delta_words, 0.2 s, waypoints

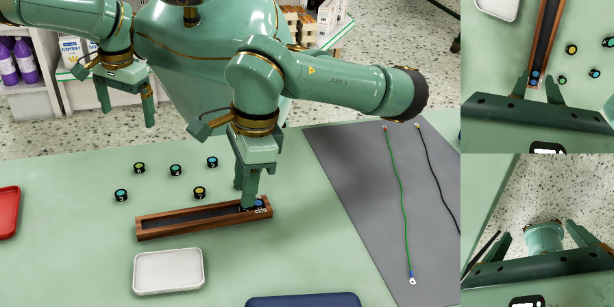R -231 504 808, 0 100 0, -87 0 50, 110. L 14 472 522, -9 100 -3, -23 0 97, 34. Camera 522, -1 61 80, 100 2 0

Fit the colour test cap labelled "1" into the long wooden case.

R right 0 tipaway 0 L up 65 near 2 tipnear 9 ccw 1 tipright 2
